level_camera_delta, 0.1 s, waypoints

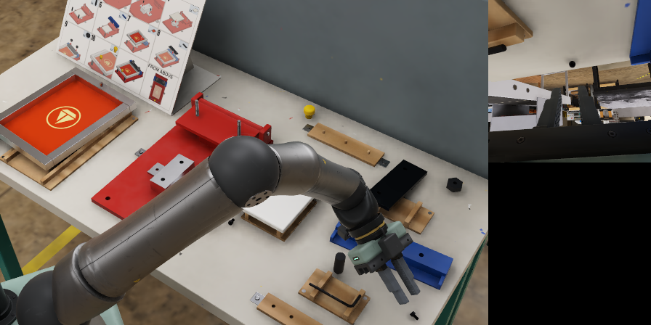R 302 1064 716, 51 59 -62, 77 1 64, 21. Base. Camera 1121, 0 71 70, 100 0 0

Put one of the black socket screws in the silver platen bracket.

R506521497499497498500 B500500500
